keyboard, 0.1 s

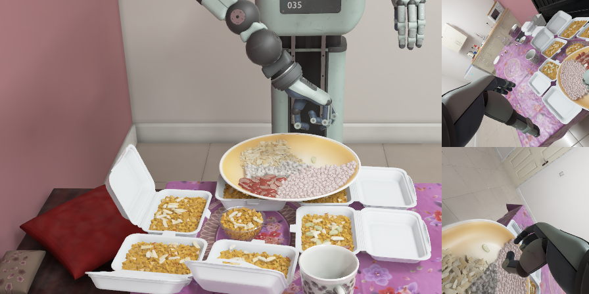R 160 616 1241, 0 99 -15, 99 -2 -10, 10, tips 15 23 90, 15 55 92, 5 36 62, -8 34 56. L 311 407 1204, 0 100 0, 10 0 100, 81, tips 13 10 103, 18 -89 104, 3 -89 105, -11 -90 102. Camera 1482, -2 46 89, 100 5 0

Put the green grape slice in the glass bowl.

R> f1
